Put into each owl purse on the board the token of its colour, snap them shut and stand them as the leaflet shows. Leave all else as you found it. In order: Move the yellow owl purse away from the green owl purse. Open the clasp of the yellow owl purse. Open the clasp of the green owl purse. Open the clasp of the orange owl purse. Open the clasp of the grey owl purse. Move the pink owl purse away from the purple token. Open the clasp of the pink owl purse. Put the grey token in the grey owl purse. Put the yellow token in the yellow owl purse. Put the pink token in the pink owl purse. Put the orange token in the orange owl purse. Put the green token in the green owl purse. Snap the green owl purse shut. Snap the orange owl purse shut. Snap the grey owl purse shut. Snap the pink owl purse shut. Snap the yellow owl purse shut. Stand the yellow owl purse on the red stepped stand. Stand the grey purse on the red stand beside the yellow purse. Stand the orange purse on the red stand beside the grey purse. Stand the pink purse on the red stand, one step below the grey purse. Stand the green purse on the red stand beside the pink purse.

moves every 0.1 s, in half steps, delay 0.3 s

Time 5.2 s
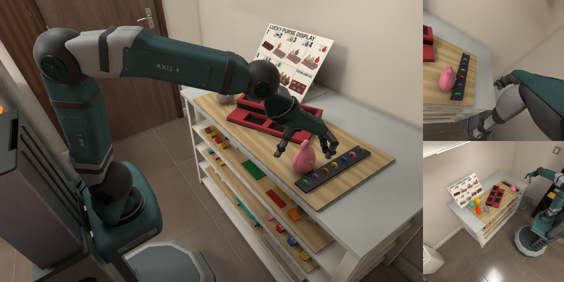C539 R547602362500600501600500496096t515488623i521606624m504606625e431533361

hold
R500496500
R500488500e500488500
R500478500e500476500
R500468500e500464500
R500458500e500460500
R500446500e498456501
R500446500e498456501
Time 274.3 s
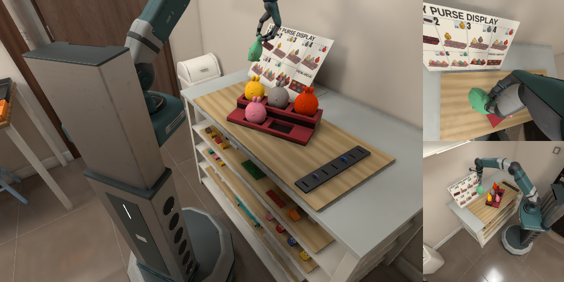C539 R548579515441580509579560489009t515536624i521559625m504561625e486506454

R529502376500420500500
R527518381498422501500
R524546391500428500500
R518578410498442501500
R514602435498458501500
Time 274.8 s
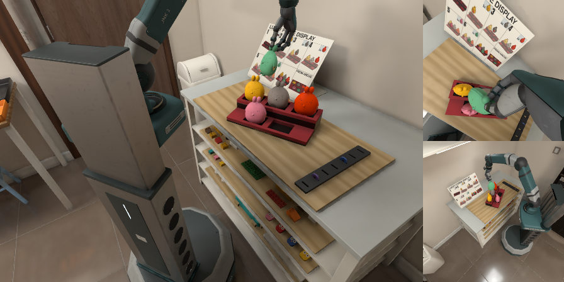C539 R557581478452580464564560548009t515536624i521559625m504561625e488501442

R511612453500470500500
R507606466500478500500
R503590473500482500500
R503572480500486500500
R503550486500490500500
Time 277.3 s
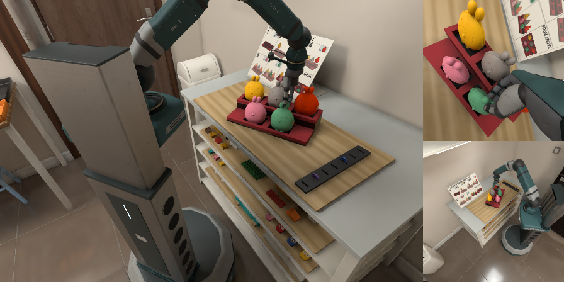C539 R562625457475580445534560573016t515532624i521562625m503564625e501513440

Rt500493500m500505500
Rm500501500
hold
R500496500t500496500i500505500m500505500
R500474500t500492500i500508500m500508500
R501448497500502500500
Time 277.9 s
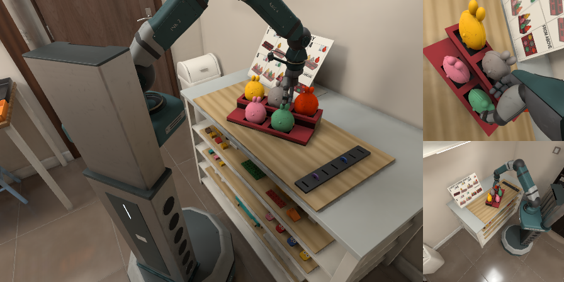C539 R562625457475580445534560573045t515517624i521577626m504577625e501513440

R501426491500504500500
R502418478500508500500
R506416453500516500500
R509418431501526502500
R510420422501530502500
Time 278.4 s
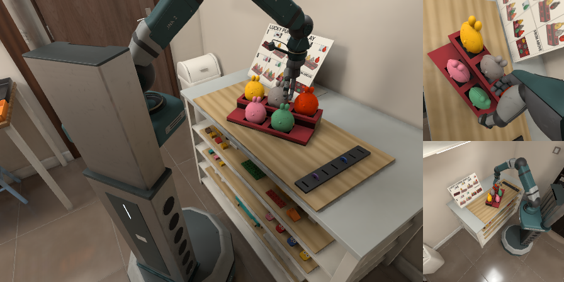C539 R562610454473580447537560571060t515509624i521584626m504584625e496507437

R510422422501528502500
R507434433501524502500
R507448449500520500500
R505466466500512500500
R503480480501508502500
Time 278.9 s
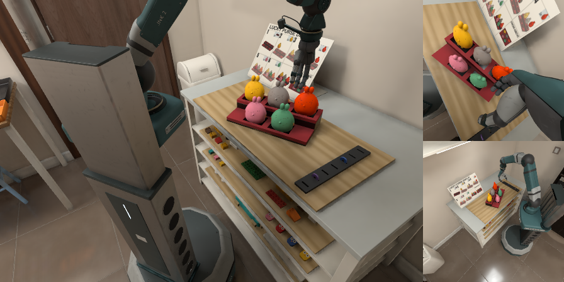C539 R563592437462580454551560561060t515509624i521584626m504584625e490500427

R501492491
hold
hold
hold
hold
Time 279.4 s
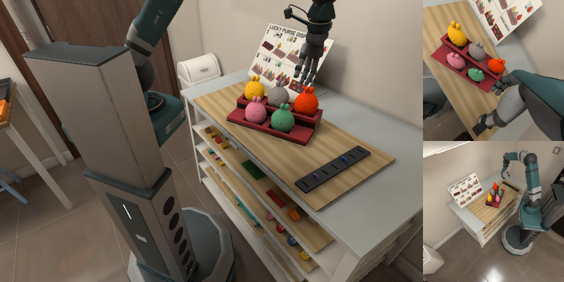C539 R564587432458580457555560558060t515509624i521584626m504584625e489499425

R500500500500500500500
hold
hold
hold
hold
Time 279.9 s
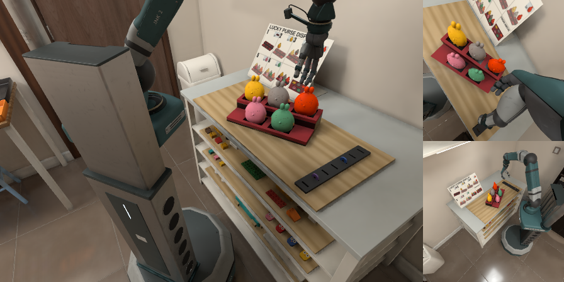C539 R564587432458580457555560558060t515509624i521584626m504584625e489499425

hold
hold
hold
hold
hold
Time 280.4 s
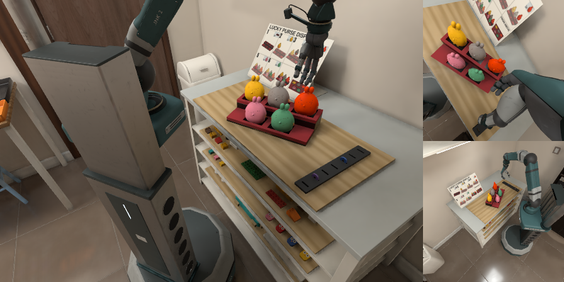C539 R564587432458580457555560558060t515509624i521584626m504584625e489499425

done
